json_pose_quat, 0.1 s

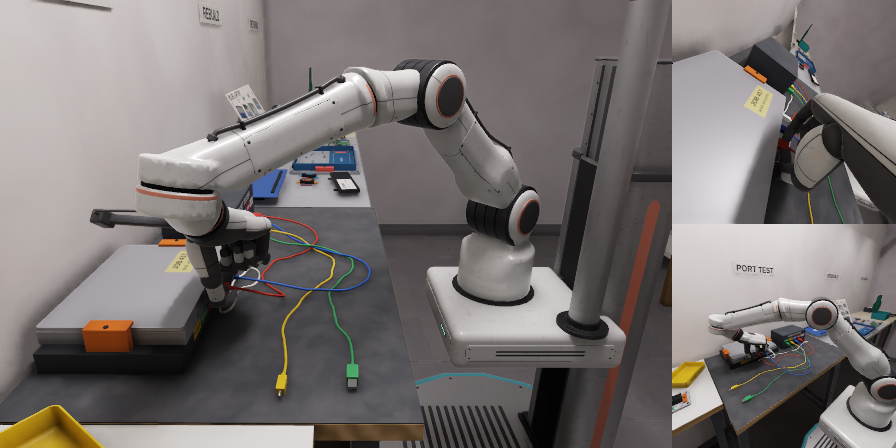R 581 237 37, -2 -17 -99, -10 -98 17, 3, tips 20 50 154, 25 85 158, 9 64 89, -14 61 80, -31 60 72. Base. Camera 404 935 417, 0 -94 -35, -100 0 0
{"arm": {"position": [0.581, 0.237, 0.037], "rotation": [0.085, 0.995, -0.053, -0.007], "gripper": 0.003, "thumb": [0.020, 0.050, 0.154], "index": [0.025, 0.085, 0.158], "middle": [0.009, 0.064, 0.089], "ring": [-0.014, 0.061, 0.080], "little": [-0.031, 0.060, 0.072]}, "base": [0.000, 0.000, 0.000]}

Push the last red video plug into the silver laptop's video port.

{"arm": {"position": [0.581, 0.236, 0.038], "rotation": [0.086, 0.995, -0.053, -0.007], "gripper": 0.000, "thumb": [0.021, 0.050, 0.154], "index": [0.025, 0.084, 0.158], "ring": [-0.015, 0.061, 0.080], "little": [-0.030, 0.059, 0.073]}}
